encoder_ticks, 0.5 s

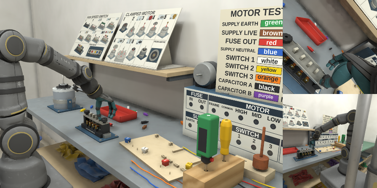R joints 13 -8 34 126 -19 27 37, 432 127 87, 0 0 -100, 100 0 0, 37, tips 13 13 105, 20 62 106, 5 62 106. Torso joints 413. Base. Camera -135 -810 442, 61 76 -23, 78 -63 0
2198,1953,2439,3485,1830,2358,2467,37,13,13,105,20,62,106,5,62,106,413,0,0,2048

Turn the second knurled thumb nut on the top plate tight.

2219,1984,2412,3460,1846,2344,2405,27,12,22,104,20,62,106,5,62,106,413,0,0,2048
